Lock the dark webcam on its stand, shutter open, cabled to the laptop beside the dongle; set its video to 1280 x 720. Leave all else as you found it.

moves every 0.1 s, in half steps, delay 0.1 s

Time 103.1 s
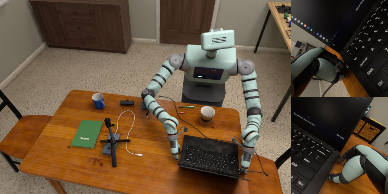C544 R541785421533594491475500403021t513516605i513563605m505537562e497747515 L626785399511599492531504595006t513471604i518451605m504453605e666765484

hold
L499498502
hold
L499496502
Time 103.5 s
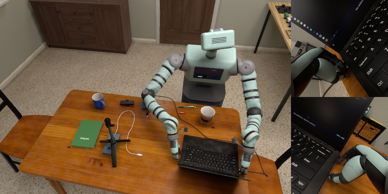C544 R541785421533594491475500403021t513516605i513563605m505537562e497747515 L626785399511599492531504595007t513471604i518451605m504452605e666765484

hold
L499494502
hold
L499494502
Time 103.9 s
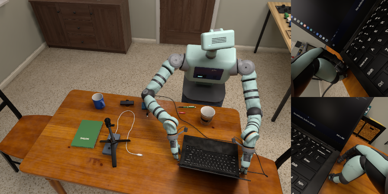C544 R541785421533594491475500403021t513516605i513563605m505537562e497747515 L626785398511599492531504595007t513471604i518452605m504452605e666764484

L500494504
hold
L500496504
L500496504
